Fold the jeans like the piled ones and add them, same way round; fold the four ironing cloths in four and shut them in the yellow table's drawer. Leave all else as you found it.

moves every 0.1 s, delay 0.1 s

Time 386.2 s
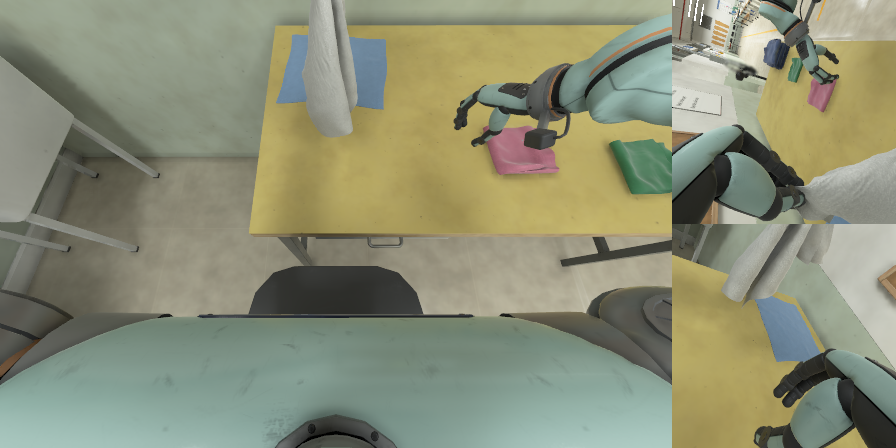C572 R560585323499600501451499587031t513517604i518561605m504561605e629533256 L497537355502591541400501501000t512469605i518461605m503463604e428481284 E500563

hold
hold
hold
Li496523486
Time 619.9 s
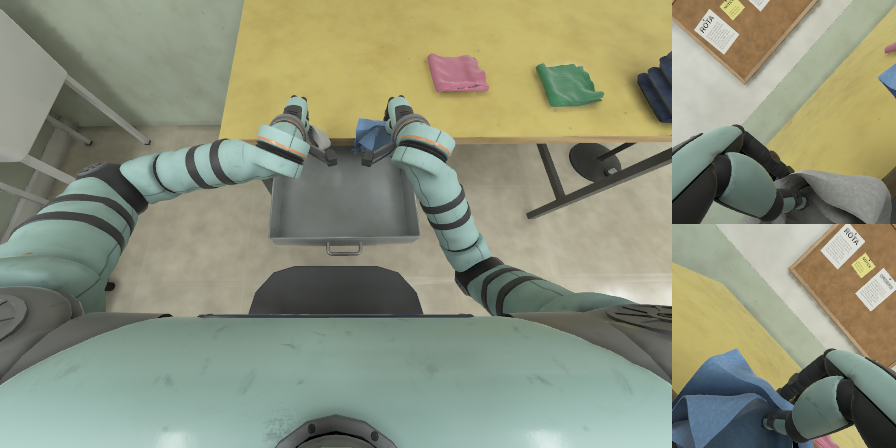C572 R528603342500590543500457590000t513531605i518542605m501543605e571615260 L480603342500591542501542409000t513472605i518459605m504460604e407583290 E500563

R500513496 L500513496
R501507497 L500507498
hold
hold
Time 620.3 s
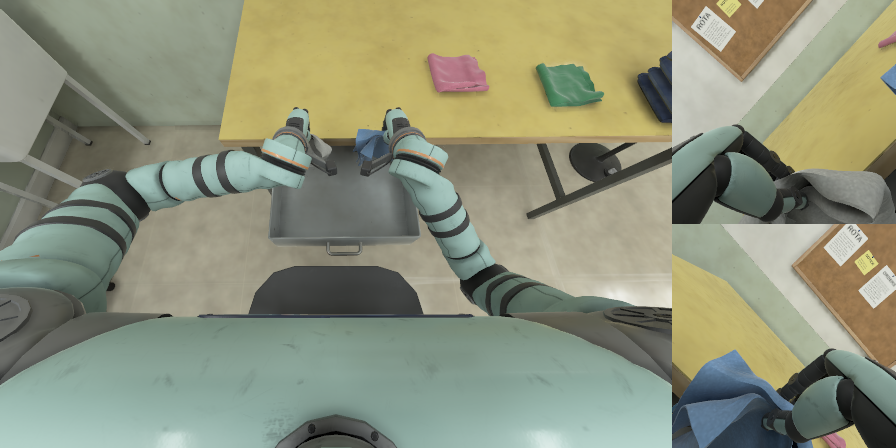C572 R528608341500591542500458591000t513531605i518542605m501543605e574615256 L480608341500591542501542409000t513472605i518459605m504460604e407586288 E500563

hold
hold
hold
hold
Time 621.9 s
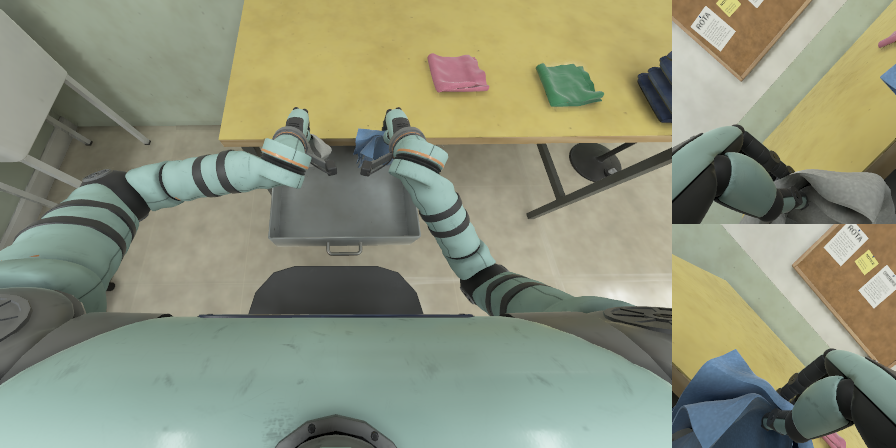C572 R528608341500591542500458591000t513531605i518542605m501543605e574615256 L480608341500591542501542409000t513472605i518459605m504460604e407586288 E500563

hold
hold
hold
hold
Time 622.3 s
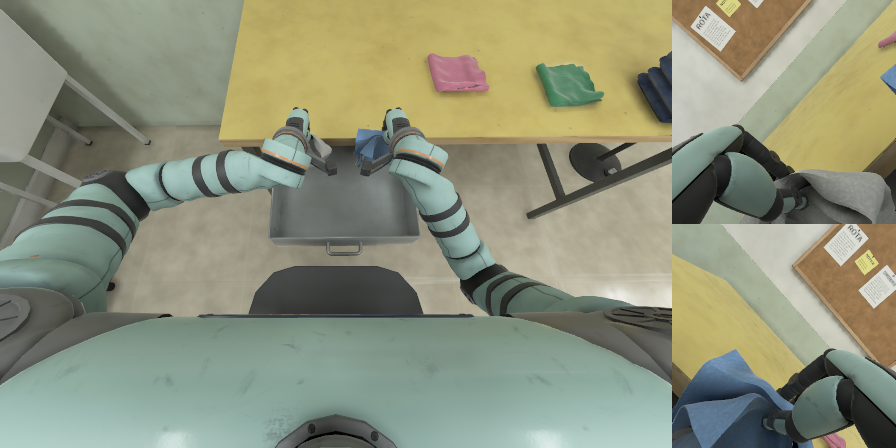C572 R528608341500591542500458591000t513531605i518542605m501543605e574615256 L480608341500591542501542409000t513472605i518459605m504460604e407586288 E500563

hold
hold
hold
hold
R499502504e504497505 L500502503
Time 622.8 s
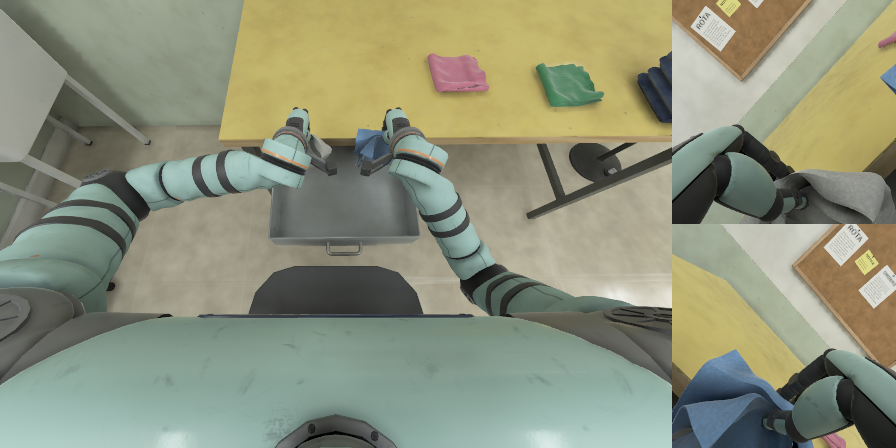C572 R528608341500591542500458591000t513531605i518542605m501543605e574615256 L480608341500591542501542409000t513472605i518459605m504460604e407586288 E500563

R499506508 L500506507
R500508508 L500508509
R500509508 L500509508
R499509507501500500500 L500509506501500500500e501497503
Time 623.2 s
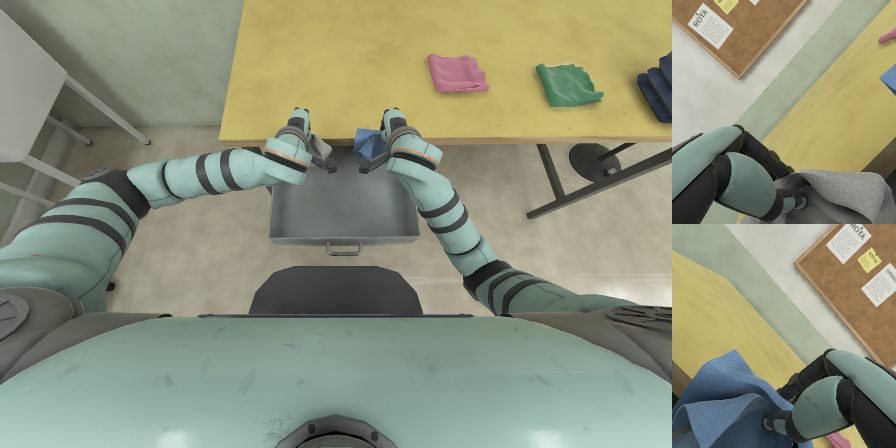C572 R528612345500591542500458591000t513531605i518542605m501543605e575615257 L480612345500591542501542409000t513472605i518459605m504460604e407585289 E500563

R499510505 L500510505
R500512503501500500500 L500512504501500500500
R500513502 L500513502
R500514499502500500500 L500513499502500500500
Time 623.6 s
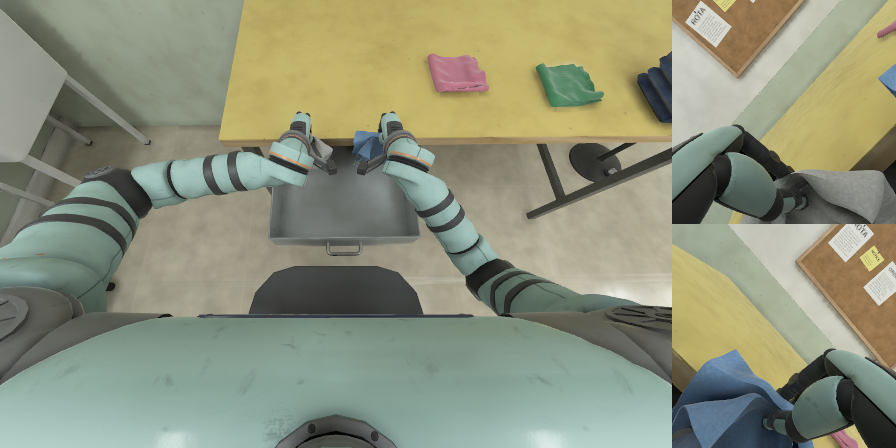C572 R527617347500590543500457590000t513531605i518542605m501543605e576614257 L480617347500590543501543410000t513472605i518459605m504460604e407585289 E500563

R500514497503500500500 L501513497503500500500
R500514495 L500514495
R500514493502499500500 L500514493502501500500e500504497
R500512491 L500512491e500504497
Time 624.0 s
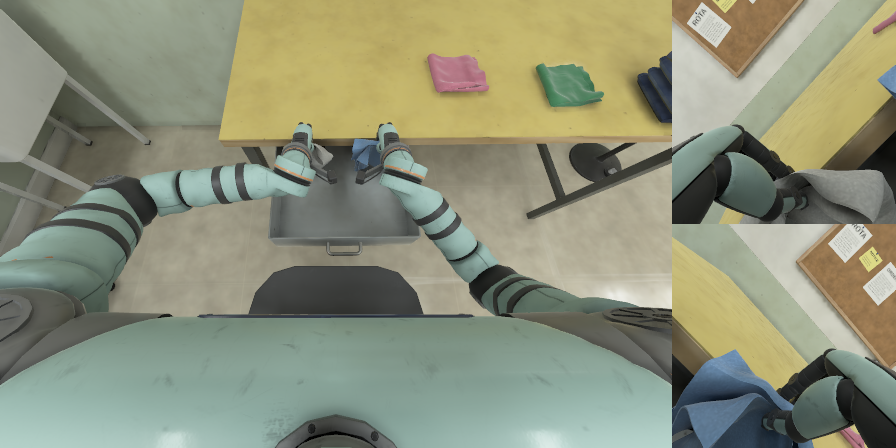C572 R527624346500589546500454589000t513531605i518542605m501543605e578615254 L480624346500589546501546411000t513472605i518459605m504460604e408588287 E500563

R500510488 L500510488e500506495
R500508486e504501489 L500508485e500507493
R500506485e504501489 L500506484e500507492
R500506483e503502488 L500505484e500507492
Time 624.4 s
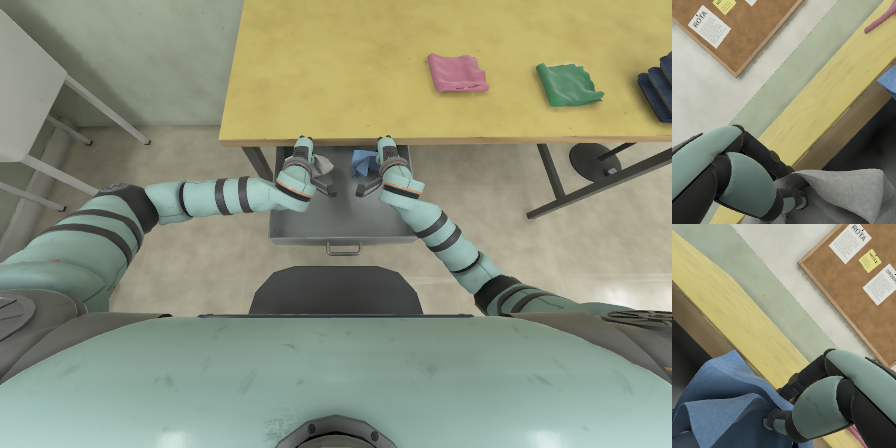C572 R527629341500588547499453588000t513531605i518542605m501543605e580616249 L480629341500588547501547412000t513472605i518459605m504460604e407591285 E500563

R500505483e502502487 L500506484e500508493
R500505484e502502487 L500506484e500507493
R500506485499501500500e502501488 L500506484499500500500e500507493
R500507485498501500500 L500507484498500500500e500507492
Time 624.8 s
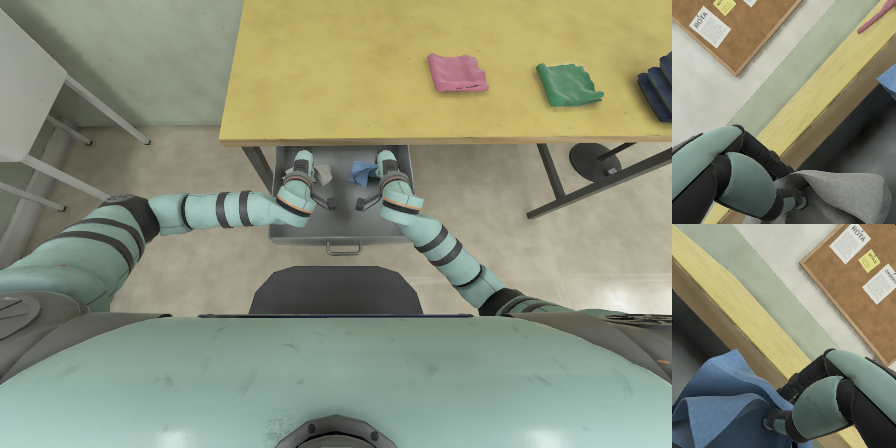C572 R527632334500588547499453588000t513531605i518542605m501543605e581617243 L480632334500589546501546411000t513472605i518459605m504460604e407594281 E500563

R500507484497500500500 L500507484498499500500e500506493
R500507484497500500500 L500506485497500500500e500506493
R500507485497500500500 L500507485497500500500e500506493
R500507486497500500500 L500508485497500500500
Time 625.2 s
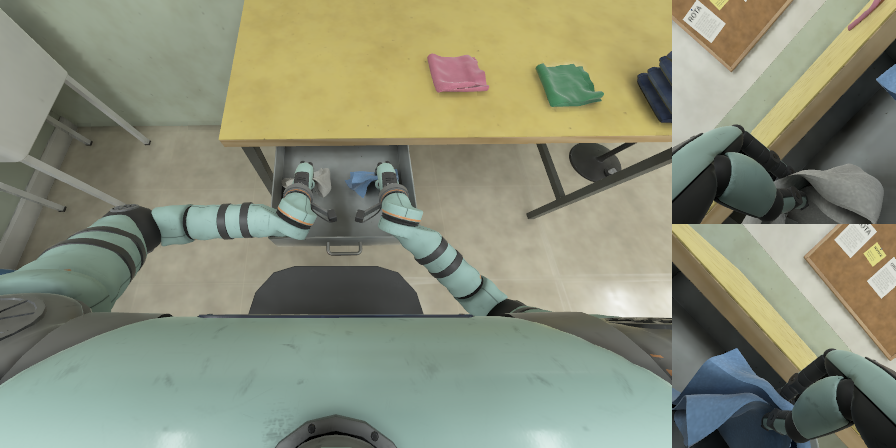C572 R527636328500590543500457590000t513531605i518542605m501543605e582617238 L480636327500590543501543410000t513472605i518459605m504460604e407597278 E500563

R500508486496500500500 L500508486496500500500
R500508486496500500500 L500508487496500500500
R500509486495500500500 L500508487496500500500
R500509487495500500500 L500509487495500500500
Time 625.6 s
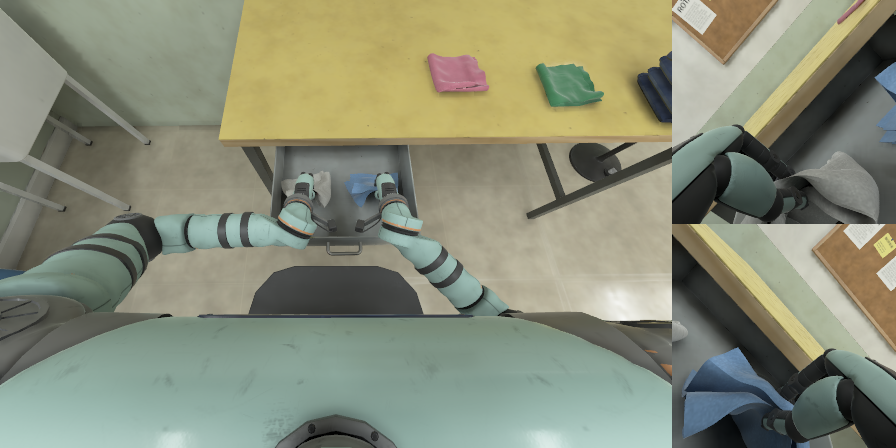C572 R528640321500593537500463593000t513531605i518542605m501543605e582617233 L480640321500593538501538407000t513472605i518459605m504460604e406599274 E500563

R500509488495500500500 L500509487494500500500
R500509488494500500500 L500509488494500500500e500501498
R500508489493500500500 L500508489494500500500
R500508490493500500500 L500508490493500500500
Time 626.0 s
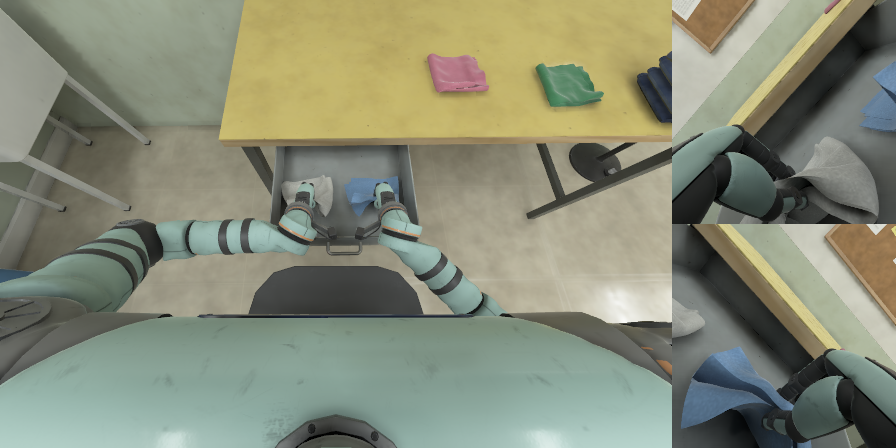C572 R528645316500596529500471596000t513531605i518542605m501543605e581617230 L480645316500596529501529404000t513472605i518459605m504460604e406601272 E500563

R500508491494500500500 L500508491493500500500
R500508492494500500500 L500508492494500500500
R500508492494500500500 L500508492494500500500
R500508493494500500500 L500508492494500500500
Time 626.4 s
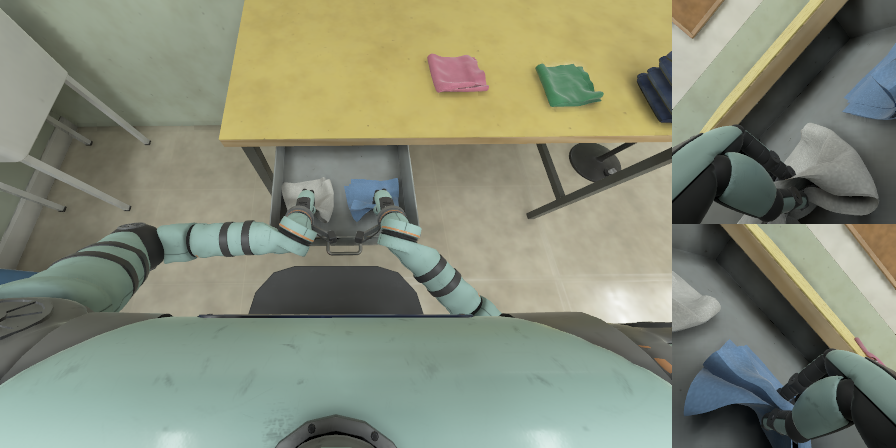C572 R527649312500598520500480598000t513531605i518542605m501543605e580618228 L480649312500598520501520402000t513472605i518459605m504460604e406602271 E500563

R500508493494500500500e500500502 L500508493494500500500
R500508494494500500500 L500508494494500500500
R500507495494500500500 L500507495494500500500
R500504497 L500504497
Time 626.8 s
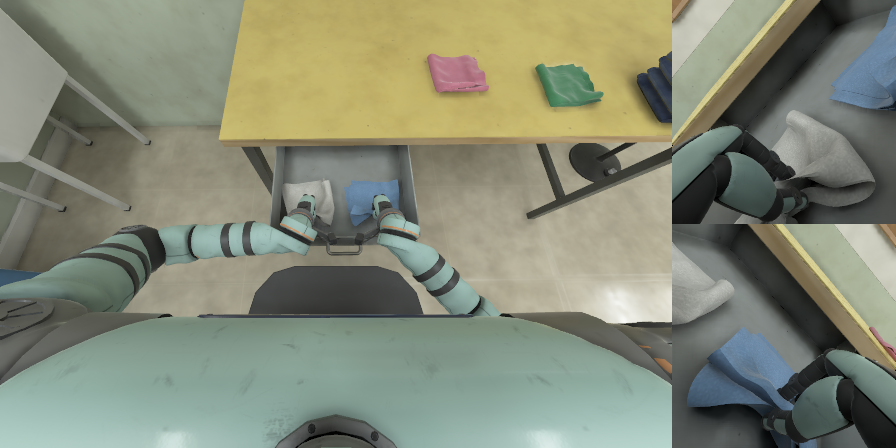C572 R527654309500599510500490599000t513531605i518542605m501543605e580618228 L480654309500599510501510401000t513472605i518459605m504460604e407603270 E500563

hold
hold
hold
R500499498499500500500i497478488 L500499498499500500500t504462480m500509494
R500500497t502525488i499488493m502496497 L500500497t502473489i498512494m500501498
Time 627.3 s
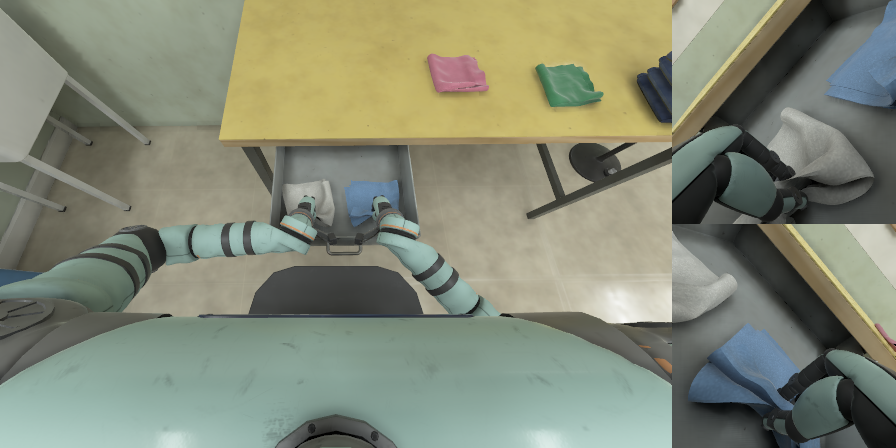C572 R527655309500600508500492600000t513531605i518542605m501543605e579618228 L480654308500600508501508400000t513472605i518459605m504460604e407603270 E500563

R500500496499500500500t500501498i500508500m501510500 L500500496499500500500t500497498i500491501m499485501e501499503
R500500496498500500500t499483500i501520501m502522501 L500500496498500500500t499515500i500477501m499475502
R500500497498500500500t500478500i502523500m501519501 L500500497498500500500t499519499i499477500m499478500
R500500497t500479500i502520499m502517500 L500500497498500500500i498480499m500484500
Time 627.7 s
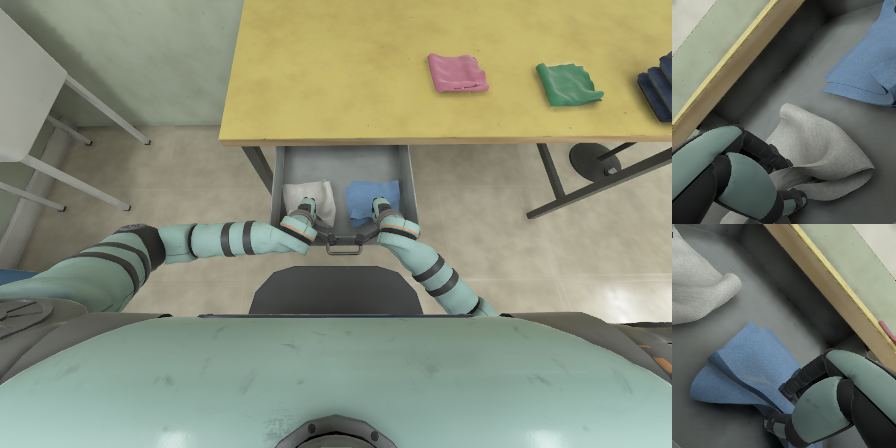C572 R527655307500600506499494600017t513526604i517554606m502556605e579618227 L480655307500600506501506400018t513476605i519447606m504443606e407602270 E500563

R501500496499500500500t500490500i501509499m501507500 L500500496t500508499i499490499m500494499
R501500496498500500500t500498500 L501500496499500500500t500502500i500496500m500498500
R500500496 L501499496
R499499496i500499500 L500499497
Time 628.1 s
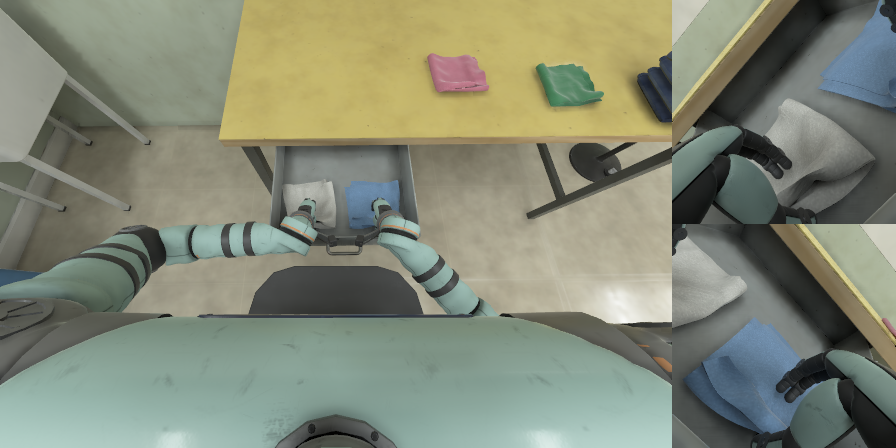C572 R528656306500600504500496600043t512511605i518567605m504567605e579618227 L481656306500600504501504400043t513488604i518433605m503433605e407603270 E500563

R500499496 L500499497
R500499496 L500499496
R500498497 L500499496
R500498497 L500499496
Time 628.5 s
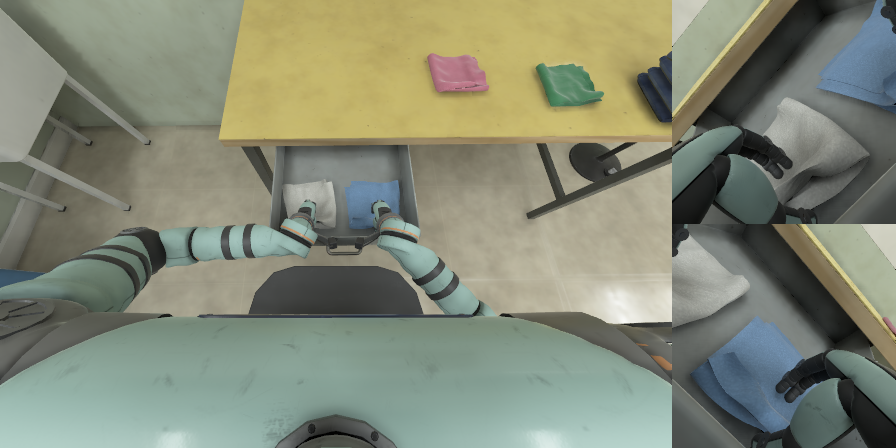C572 R528656305500600503499497600042t513512605i518567605m504567605e579618226 L481656304500600504501504400043t513488605i518433606m503433605e407603269 E500563

R500499497 L500499497
R500499497 L499498497
hold
L500499499
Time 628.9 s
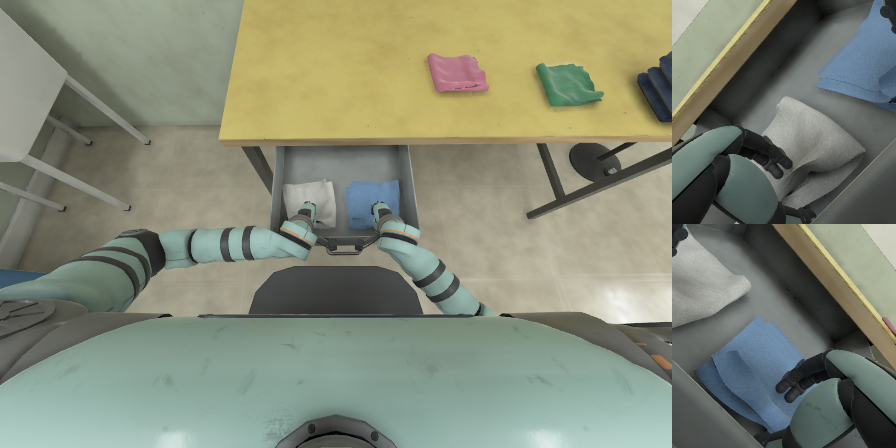C572 R528656304500600503499497600042t513512605i518567605m504567605e579618225 L480656303500600504501504400043t513488605i518433606m503433605e407604268 E500563

hold
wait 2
R500490499 L500490499
R500481499 L500481499
R500478499 L500477499e499497503
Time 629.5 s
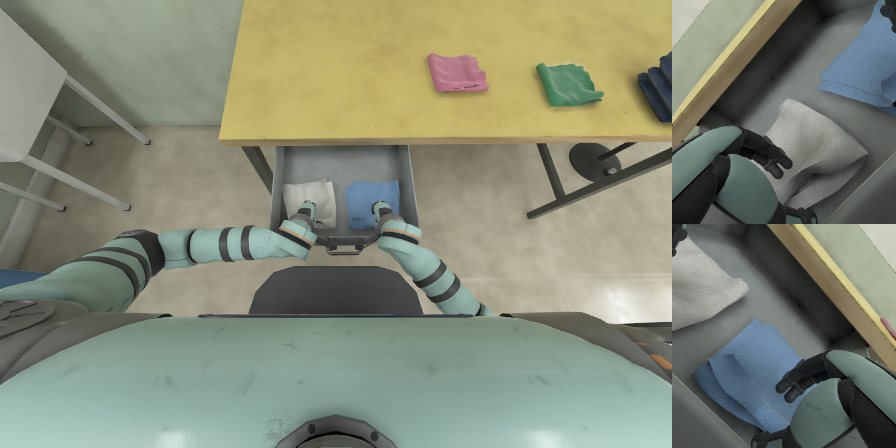C572 R528653304500600504500496600042t513512605i518567605m504567605e579618224 L480653303500600504501504400043t513488605i518433606m503433605e406604268 E500563

R500476500 L500476500
R500475502e495501505 L500475502
R501474504501500500500e495502507 L499474505501500500500
R502474508502500500500 L498474508502500500500
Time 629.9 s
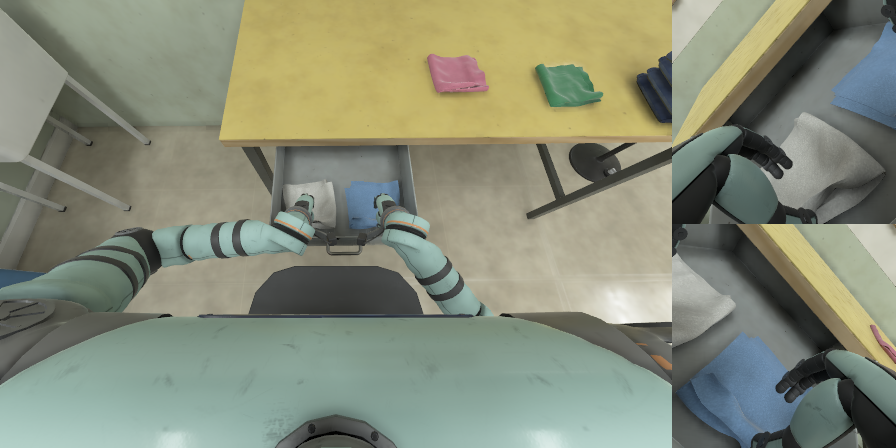C572 R528643305500600504499496600042t513512605i518567605m504567605e576619225 L480643304500600504501504400043t513488605i518433606m503433605e406603269 E500563

R502474511503500500500 L497474510502500501500
R502474513 L496474513502500501500
R503475515502500500500e491502519 L494475515502500500500e496490511
R504476517e501499526 L490477517502500500500e491486512
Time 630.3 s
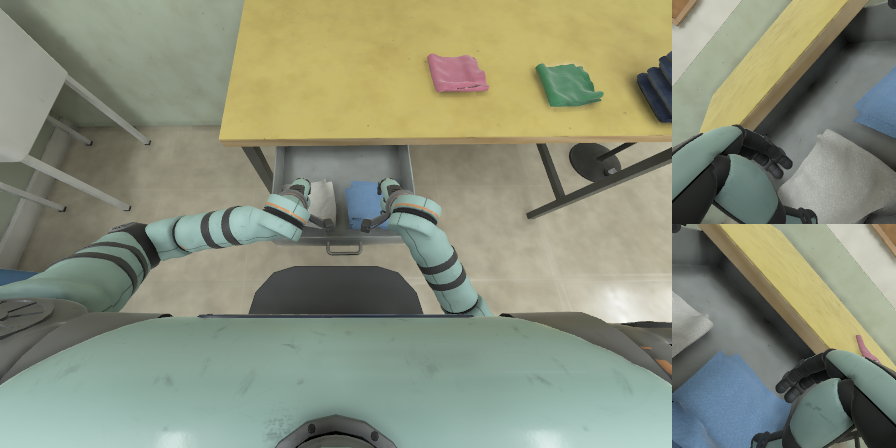C572 R529632310500600507499493600042t513512605i518567605m504567605e572620230 L479632310500600507501507400043t513488605i518433606m503433605e406601271 E500563

R505478519502500499500e504498529 L488479519502500500500e489485510
R506480521502500500500e499498525 L487480520502500500500e488484510
R506482521502500500500e496498523 L485482521
R506483521 L484483522502500500500
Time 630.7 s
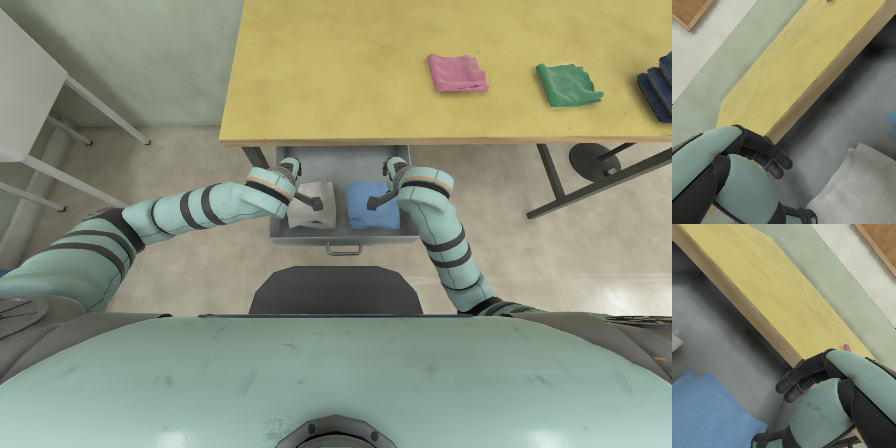C572 R531623319500600509499491600042t513512605i518567605m504567605e571619241 L473623319500600509501509400043t513488605i518433606m503433605e401595276 E500563

R507484522 L484484522
R507486523502500500500 L485485523
R507487524 L486486524501500500500
R507489525 L487489524502500500500
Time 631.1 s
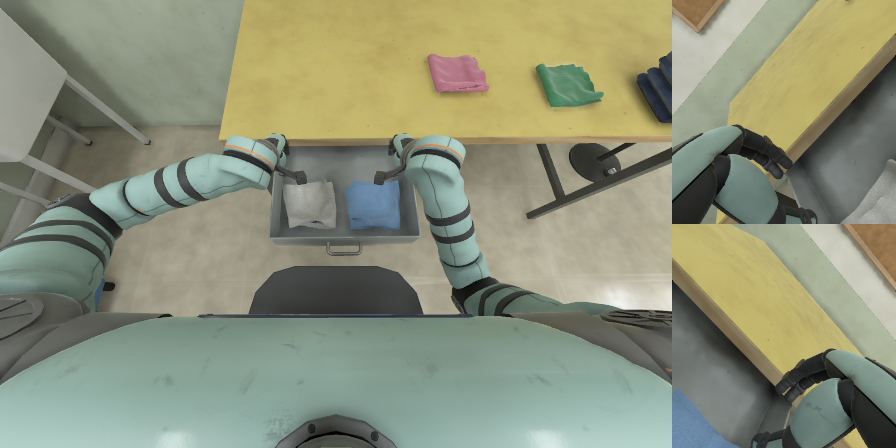C572 R534617330500599511499489599042t513512605i518567605m504567605e570618250 L466617329500599511501511401043t513488605i518433606m503433605e396587279 E500563

R506490525501501500500 L488490525
R505491525502501500500e505491523 L490491526
R505492525 L491492525501500500500
R506493524 L492492524e499489508
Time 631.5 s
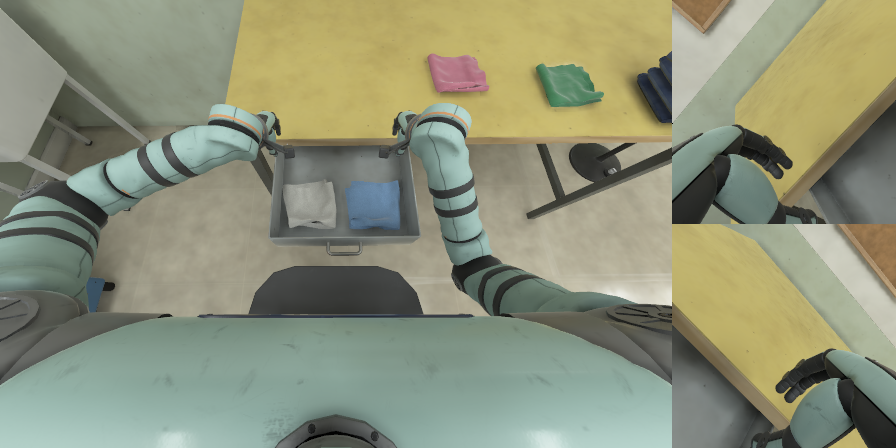C572 R536613341500599512500488599042t513512605i518567605m504567605e570614261 L461613341500599512501512401043t513488605i518433606m503433605e393581281 E500563

R505493523 L493493523e501490508
R504494522501500500500 L494495522501500500500e503493507
R504495521 L495495521e504494507
R503497520 L496497519e504496507
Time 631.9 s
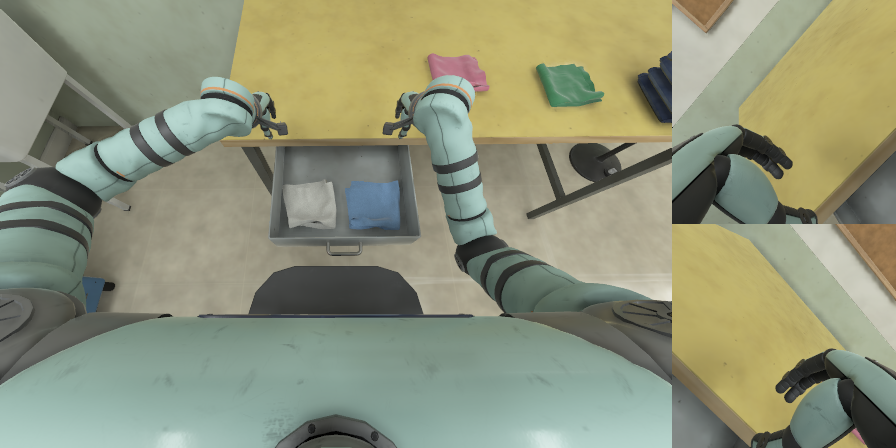C572 R538611352500599513500487599042t513512605i518567605m504567605e571610269 L458611351500599513501513401043t513488605i518433606m503433605e393577284 E500563

R502497517502500500500 L497497517501500500500
R502497509 L498498510
hold
hold
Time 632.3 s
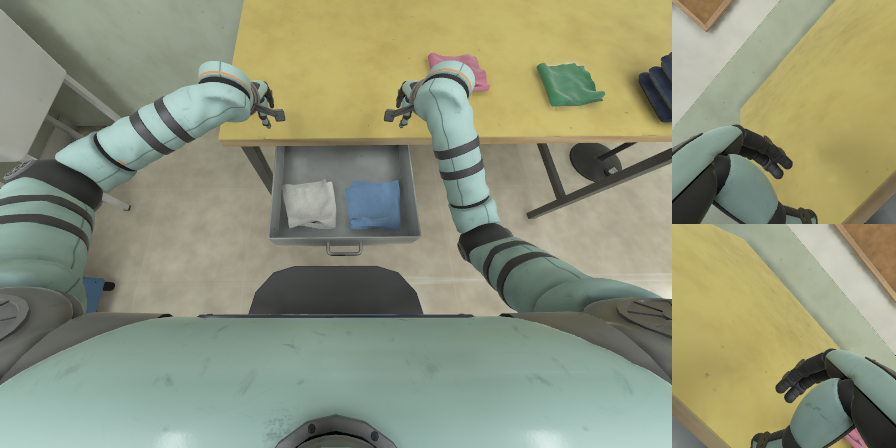C572 R539610358500599514500486599042t513512605i518567605m504567605e572607273 L456610358500599513501513401043t513488605i518433606m503433605e394575286 E500563

hold
R500499499
B500496500
B501489500
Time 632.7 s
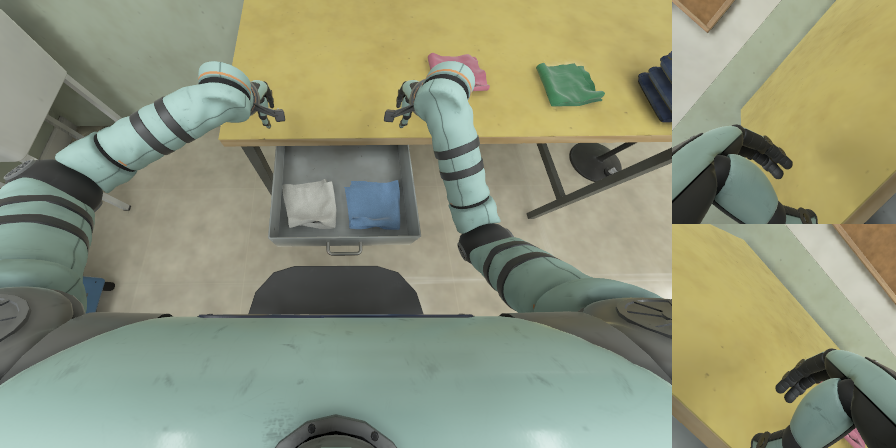C572 R539610358500599514500486599042t513512605i518567605m504567605e572607274 L456610358500599513501513401043t513488605i518433606m503433605e394575286 E500563

B502481500
B503474500
B503466501
B503459501
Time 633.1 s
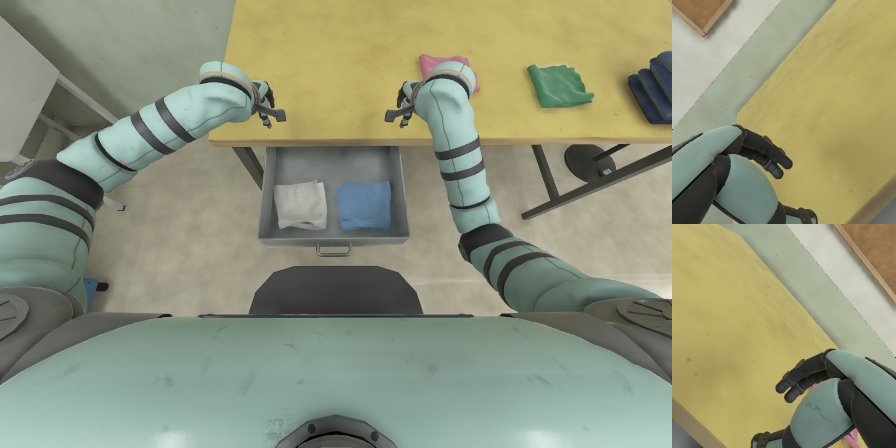C572 R540610358500599514500486599042t513512605i518567605m504567605e571607273 L457610358500599513501513401043t513488605i518433606m503433605e394575286 E500563

B504454500
B505449500
B505443501
B506439501
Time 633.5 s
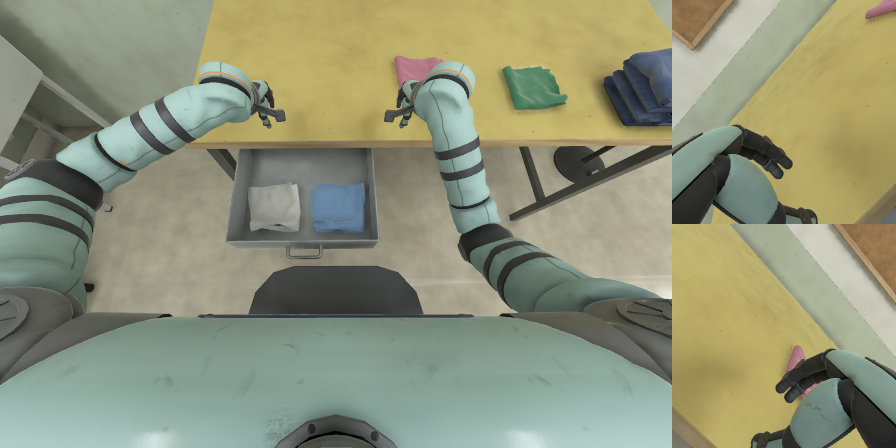C572 R539610358500599514500486599042t513512605i518567605m504567605e570607273 L457610358500599513501513401043t513488605i518433606m503433605e392575286 E500563

B506436500
B506433500
B506431501
R501498499 B506431501
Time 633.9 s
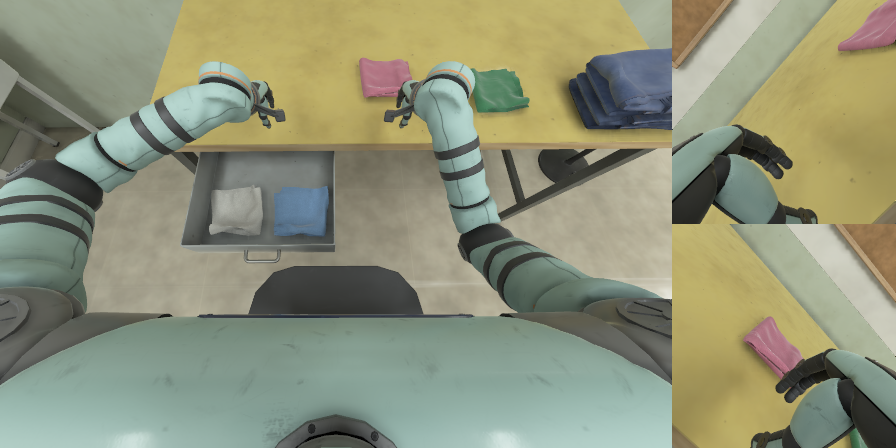C572 R539610358500599514500486599042t513512605i518567605m504567605e568607273 L456610358500599513501513401043t513488605i518433606m503433605e391575286 E500563

B506431501
B506432501
B506434500
B506436500
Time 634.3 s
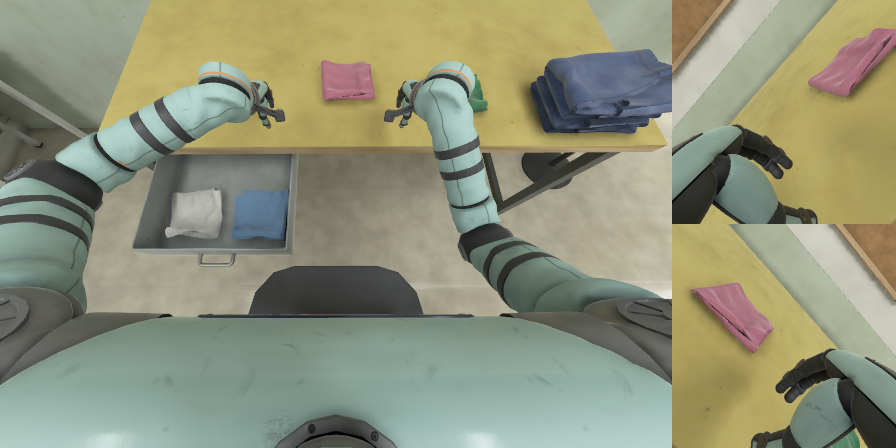C572 R539610358500599514500486599042t513512605i518567605m504567605e568607273 L456610358500599513501513401043t513488605i518433606m503433605e390575286 E500563

B506440501
B505445501
B504450500
B504455500
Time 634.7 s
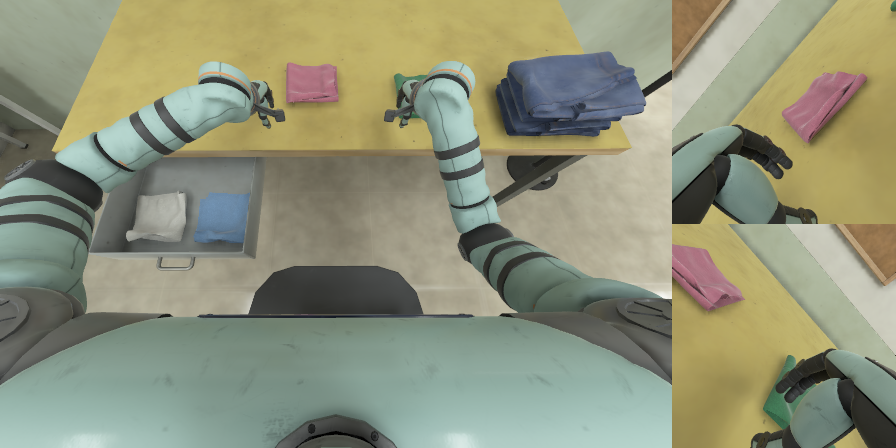C572 R539610358500599514500486599042t513512605i518567605m504567605e568607273 L456610357500599513501513401043t513488605i518433606m503433605e391575286 E500563

B504462501
B503468501
B502475500
B501483500
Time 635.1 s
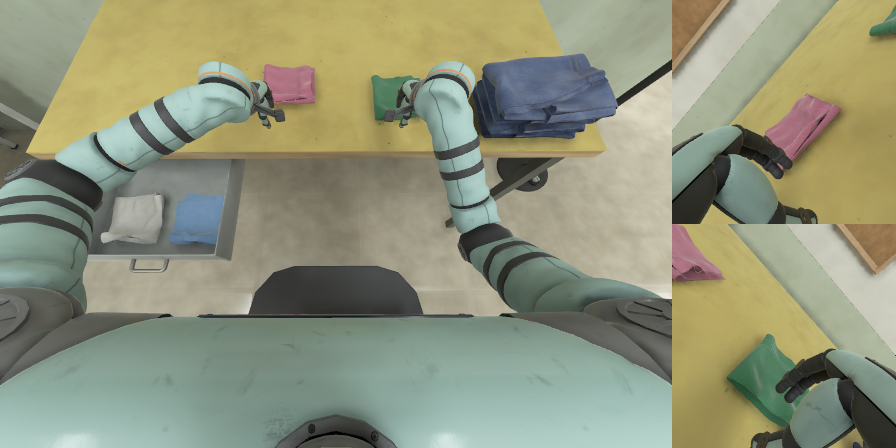C572 R539610358500599514500486599042t513512605i518567605m504567605e570607273 L456610357500599513501513401043t513488605i518433606m503433605e392575286 E500563

B501491500
hold
hold
hold
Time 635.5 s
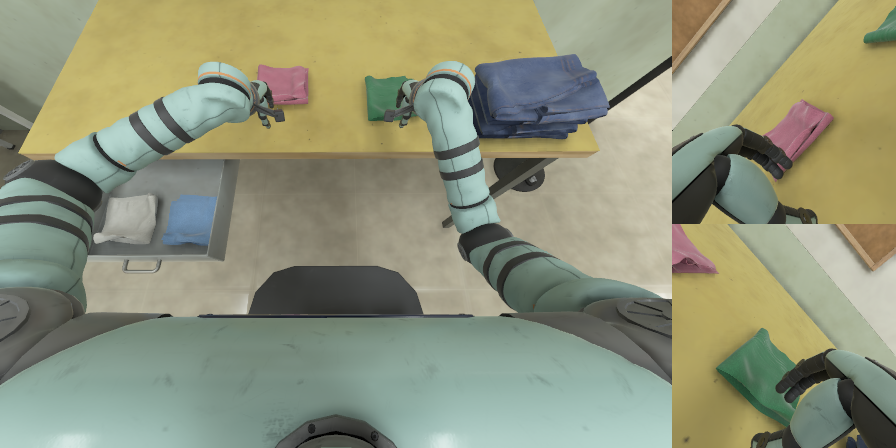C572 R539610358500599514500486599042t513512605i518567605m504567605e571607274 L456610358500599513501513401043t513488605i518433606m503433605e394575286 E500563

hold
hold
R502499503499499500500 L502498508499499500500t500502500i500498500m500498500
R502498508498499500500 L502498518498499500500
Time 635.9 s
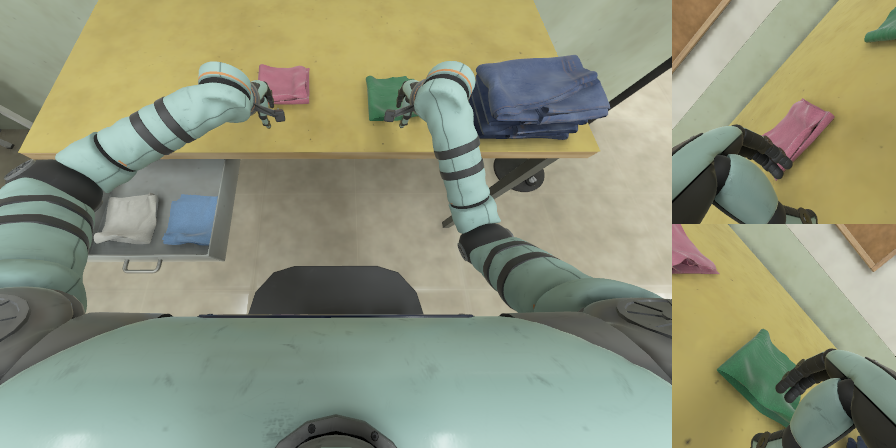C572 R539610358500599514500486599042t513512605i518567605m504567605e572607274 L456610358500599513501513401043t513488605i518433606m503433605e394575286 E500563

R502498511498499500500 L502499524498499500500m500498500
R503499512497498500500 L502499527498498500500
R503499513497498500500 L503499528498498500500
R503500513498498500500 L503499529498499500500
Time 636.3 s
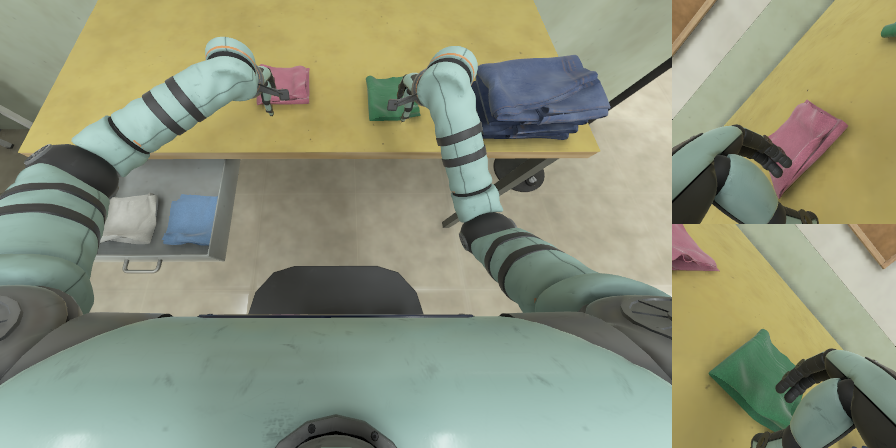C572 R540610364500600510497490600042t513512605i518567605m504567605e572604278 L457611369500600509503509400046t513490605i518431606m503431605e401574291 E500563

R503501514498499500500 L502499530499499500500
R502502515499499501500 L502501529500499500500
R501508514 L501508524
R500514511500500500500 L500514519
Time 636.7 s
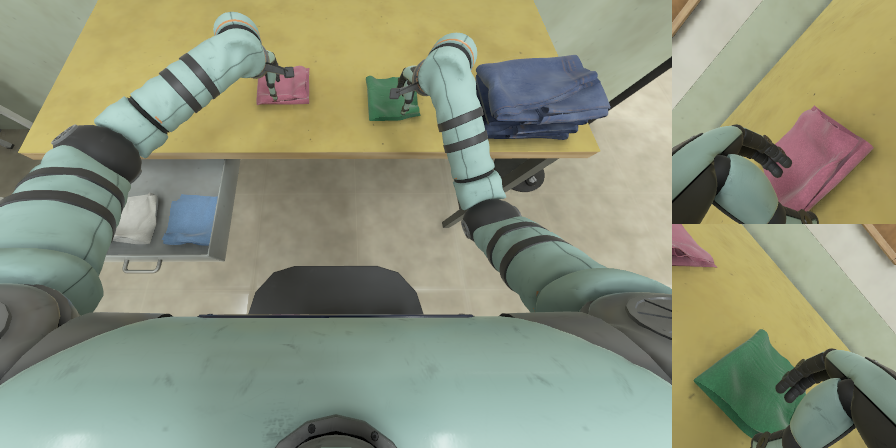C572 R541612370499600507495493600042t513512605i518567605m504567605e572600283 L458612383500600507505507400046t513490605i518431606m503431605e410572298 E500563

R500518508 L500517513
R500517505 L500517508
R500509502 L500510503
R500502499
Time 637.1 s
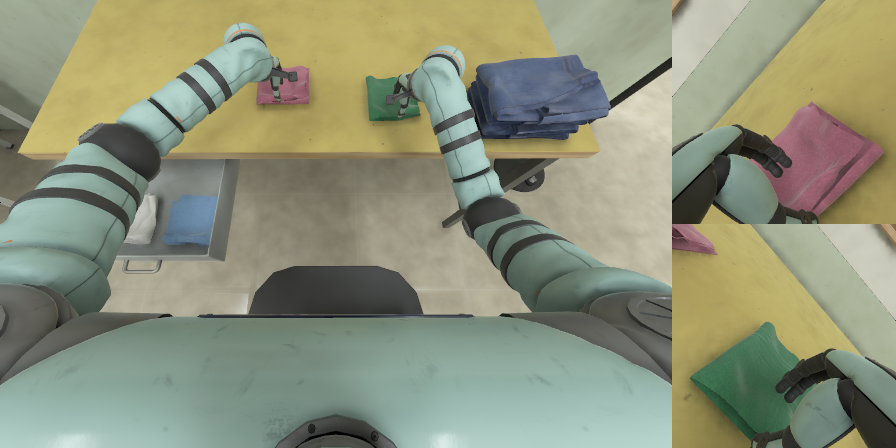C572 R541620374500600506495494600042t513512605i518567605m504567605e572600283 L458620388500600507505507400046t513490605i518431606m503431605e416573300 E500563

hold
hold
R500503499 L500504499
R500508499 L500509499
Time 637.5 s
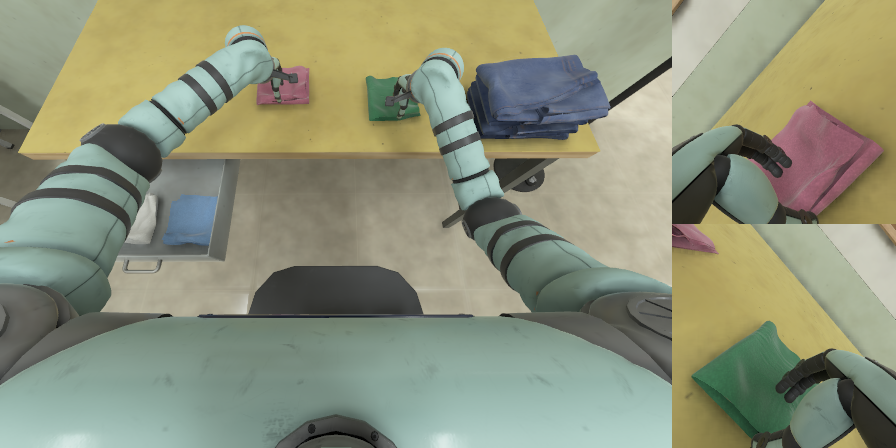C572 R541620374499600507495493600042t513512605i518567605m504567605e572600283 L458620388500600507505507400046t513490605i518431606m503431605e417573300 E500563

R500510499 L500510499
R500509499 L500509498
R500505499 L500505498
hold
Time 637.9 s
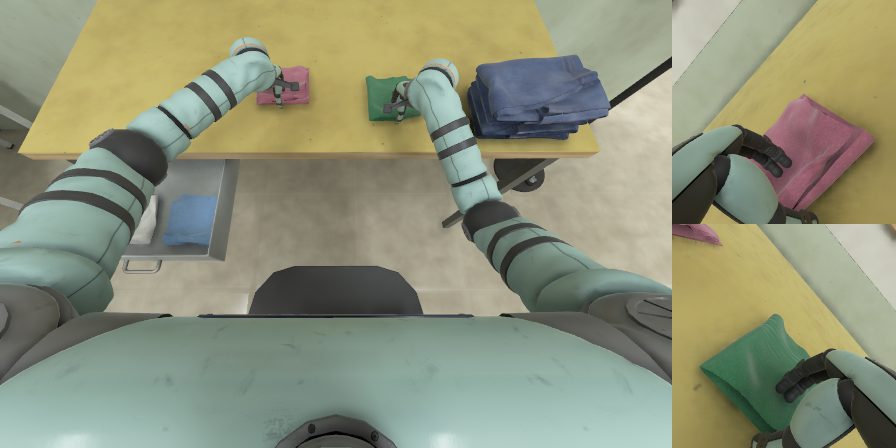C572 R541625374499600507495493600042t513512605i518567605m504567605e572601282 L458625388500600507505507400046t513490605i518431606m503431605e418575299 E500563

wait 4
L500497499
hold
hold
hold
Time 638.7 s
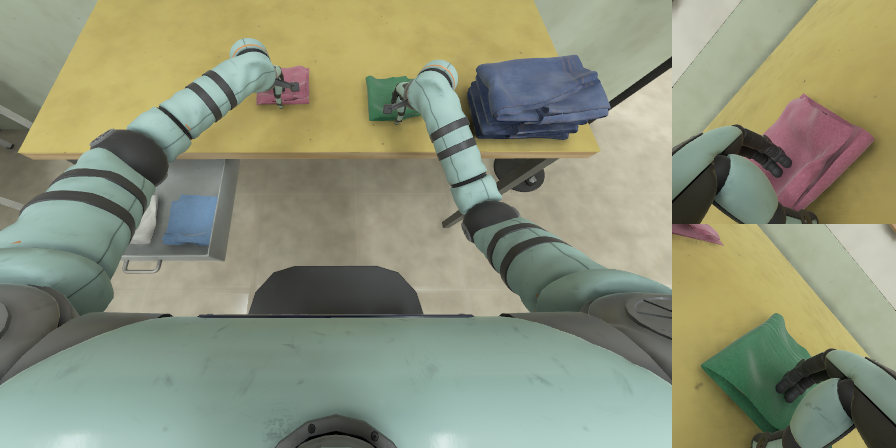C572 R541625374499600507495493600042t513512605i518567605m504567605e572601282 L458625388500600507505507400046t513490605i518431606m503431605e418575299 E500563

R500499499 L500499499
R500501499 L500501499
R500502499 L500501498
R500501499 L500500498
R500501499 L500500499
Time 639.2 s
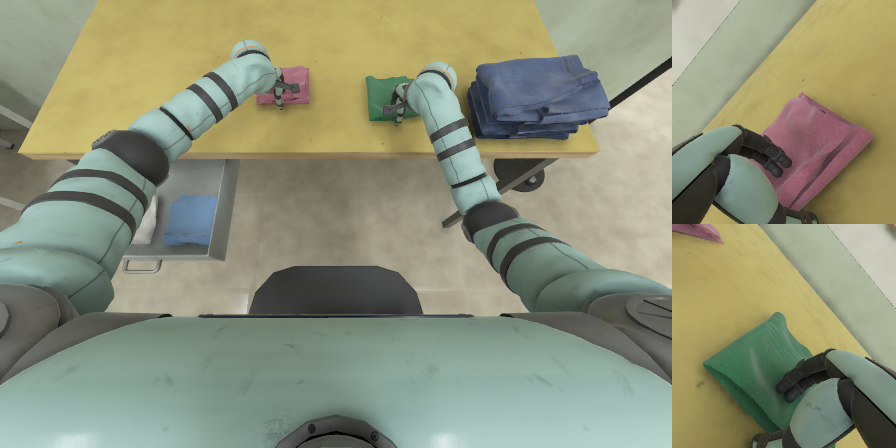C572 R541627374499600507495493600042t513512605i518567605m504567605e572601282 L458626388500600507505507400046t513490605i518431606m503431605e418576299 E500563

R500501499
R501502499
R501501499 L500499499
L500500499
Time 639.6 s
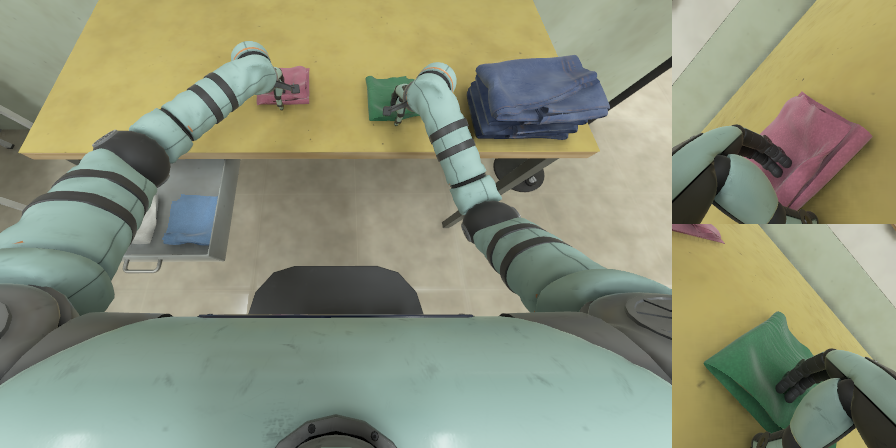C572 R541627374499600507495493600042t513512605i518567605m504567605e572601282 L458626389500600507505507400046t513490605i518431606m503431605e419576300 E500563

hold
hold
Rt500502500i500497500m500497500 Lt500497500i500503500m500503500
R500501500t500505500i500495500m500495500 L500499500499500500500t500495500i500505500m500505500
R500502501499500500500m500495500 L500499501
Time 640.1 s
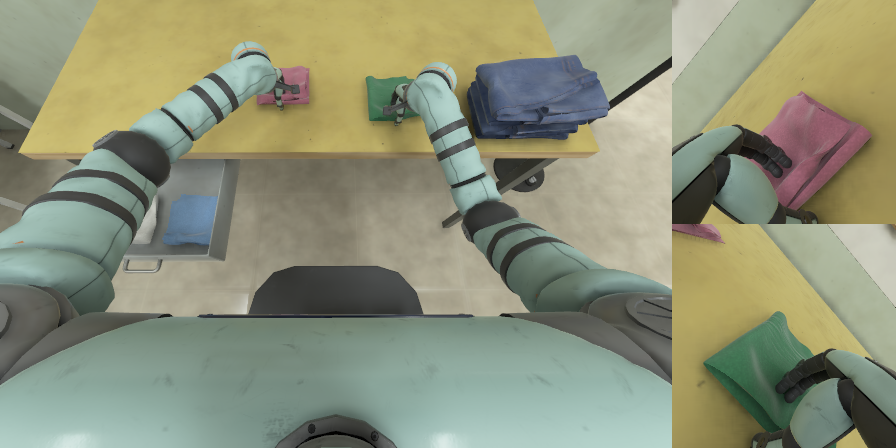C572 R541627374499600507495493600041t513512605i518565605m504566605e572601282 L458627389500600507505507400045t513490605i518432606m503432605e419576300 E500563

R500502502498500500500i500496500m500495500 L500499502499500500500t500495500i500505500m500505500
R501502502i500496500m500495500 L500500503498500500500t500496500i500506500m500505500
R501501502t500505500i500496500m500495500 Lt500496500i500506500m500505500
R501501501t500505500i500496500m500495500 L500499501t500496500i500506500m500505500
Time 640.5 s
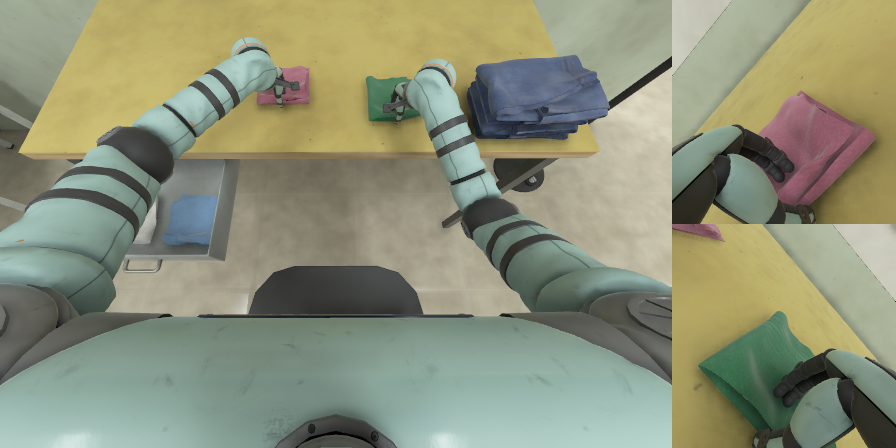C572 R541627376499600505495495600032t513515605i518560605m504560605e571600284 L458627390500600505505505400033t513484605i518438606m503439605e420575301 E500563

R500501501t500505500i500496500m500495500 L500500501t500495500i500507500m500505500
R500501501t500506500i500496500m500495500 L500500501t500495500i500507500m500505500
R500501501t500506500i500496500m500495500 L500500501t500495500i500507500m500505500
R501501501t500506499i500496500m500495500 L500501501t500495500i500508499m500505500
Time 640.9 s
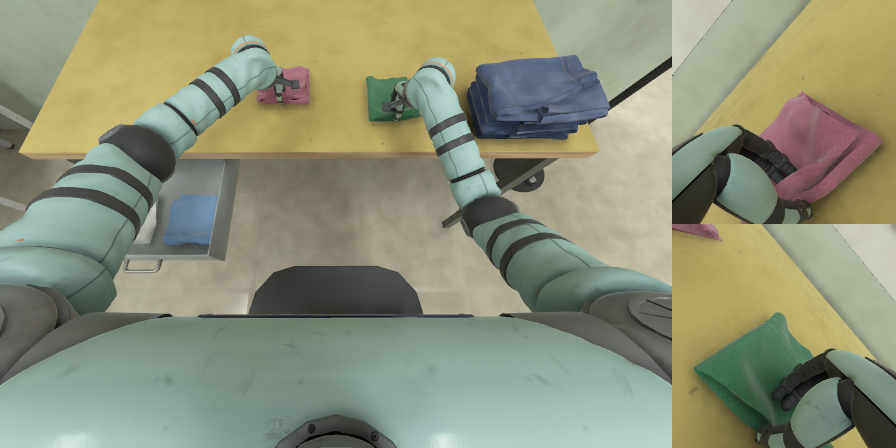C572 R541627377499600505495495600023t513520605i518555605m504556605e571599284 L458627391500600505505505400023t513480605i518444606m503444605e421575301 E500563

R501502501t500506499i500496500m500495500 L500501501t500494500i500508499m500505500
R500502502i500496500m500495500 L500501501t500494500i500508499m500505500
R500501502t500505500i500496500m500495500 L500501501t500494499i500507499m500505500
R501502501i500496500m500495500 L500501502t500492499i499507499m500505500
